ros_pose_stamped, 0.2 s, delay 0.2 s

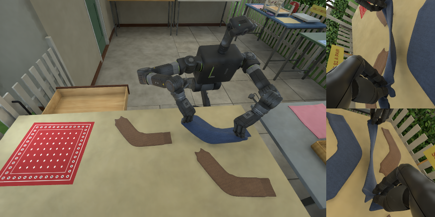R 472 -344 241, -1 0 -100, 84 54 -1, 0, tips 15 39 125, 23 52 126, 4 51 125, -12 47 122, -28 49 109. L 613 -101 242, 31 -1 -95, 3 100 0, 0, tips 15 -39 125, 20 -53 126, 4 -51 126, -12 -47 122, -27 -49 109. Base. Camera 993 -586 902, -68 13 -72, 17 98 2
right_pose: {position: {x: 0.4723, y: -0.3444, z: 0.2407}, orientation: {x: -0.480, y: -0.877, z: 0.003, w: 0.002}}
right_gripper: {position: 0.0000}
right_thumb: {thumb_x: 0.0150, thumb_y: 0.0395, thumb_z: 0.1250}
right_index: {index_x: 0.0233, index_y: 0.0517, index_z: 0.1261}
right_middle: {middle_x: 0.0041, middle_y: 0.0507, middle_z: 0.1254}
right_ring: {ring_x: -0.0125, ring_y: 0.0467, ring_z: 0.1220}
right_little: {little_x: -0.0276, little_y: 0.0488, little_z: 0.1093}
left_pose: {position: {x: 0.6131, y: -0.1013, z: 0.2418}, orientation: {x: 0.014, y: 0.988, z: -0.005, w: 0.155}}
left_gripper: {position: 0.0000}
left_thumb: {thumb_x: 0.0149, thumb_y: -0.0388, thumb_z: 0.1249}
left_index: {index_x: 0.0199, index_y: -0.0530, index_z: 0.1264}
left_middle: {middle_x: 0.0042, middle_y: -0.0514, middle_z: 0.1259}
left_ring: {ring_x: -0.0124, ring_y: -0.0467, ring_z: 0.1220}
left_little: {little_x: -0.0273, little_y: -0.0491, little_z: 0.1092}
base: {forward: 0.0000, left: 0.0000, turn_left: 0.000}

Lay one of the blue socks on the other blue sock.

right_pose: {position: {x: 0.4722, y: -0.3437, z: 0.2409}, orientation: {x: -0.480, y: -0.877, z: 0.003, w: 0.003}}
right_thumb: {thumb_x: 0.0171, thumb_y: 0.0626, thumb_z: 0.1156}
right_index: {index_x: 0.0199, index_y: 0.0373, index_z: 0.1200}
right_middle: {middle_x: 0.0048, middle_y: 0.0459, middle_z: 0.1230}
right_ring: {ring_x: -0.0125, ring_y: 0.0475, ring_z: 0.1220}
right_little: {little_x: -0.0275, little_y: 0.0490, little_z: 0.1093}
left_pose: {position: {x: 0.6129, y: -0.1007, z: 0.2420}, orientation: {x: 0.014, y: 0.988, z: -0.004, w: 0.155}}
left_thumb: {thumb_x: 0.0177, thumb_y: -0.0617, thumb_z: 0.1154}
left_index: {index_x: 0.0195, index_y: -0.0390, index_z: 0.1211}
left_middle: {middle_x: 0.0047, middle_y: -0.0445, middle_z: 0.1228}
left_ring: {ring_x: -0.0124, ring_y: -0.0474, ring_z: 0.1219}
left_little: {little_x: -0.0276, little_y: -0.0493, little_z: 0.1092}
base: {forward: -0.0195, left: 0.0547, turn_left: 0.010}
